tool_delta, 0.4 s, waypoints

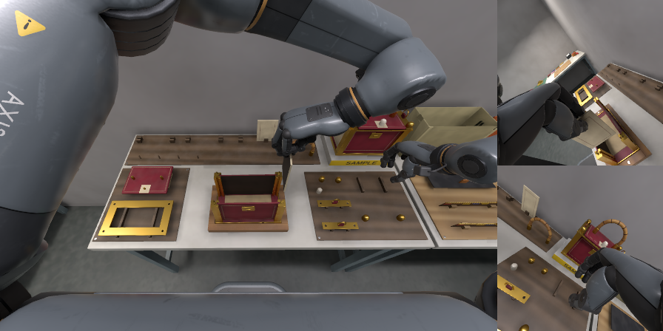R 399 476 315, 0 100 0, -1 0 100, 32, tips 17 22 123, 26 71 125, 6 71 124, -13 40 66. L 87 341 283, -13 99 1, 99 13 -4, 0, tips 16 -37 123, 24 -52 125, 6 -53 124, -14 -42 56. Base. Head 0 55. Camera 1404, 0 82 57, 100 0 0

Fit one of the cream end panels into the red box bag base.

R500501500500500500501t500500500i500501500m500500500r500501499 L500515613503498494500t503482493i499512495m500506497r500499500 B500500500 E501500
